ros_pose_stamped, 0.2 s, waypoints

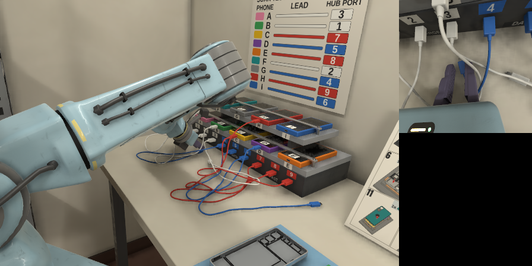R 729 -19 847, 66 -35 -67, -47 -88 0, 18. Base. Camera -95 -330 1213, 88 33 -34, 37 -93 3
pose: {position: {x: 0.7292, y: -0.0187, z: 0.8468}, orientation: {x: 0.886, y: -0.221, z: 0.395, w: 0.097}}
gripper: {position: 0.0179}
base: {forward: 0.0000, left: 0.0000, turn_left: 0.000}

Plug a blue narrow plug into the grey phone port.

pose: {position: {x: 0.7291, y: -0.0195, z: 0.8366}, orientation: {x: 0.886, y: -0.221, z: 0.395, w: 0.097}}
base: {forward: -0.0001, left: -0.0002, turn_left: 0.000}
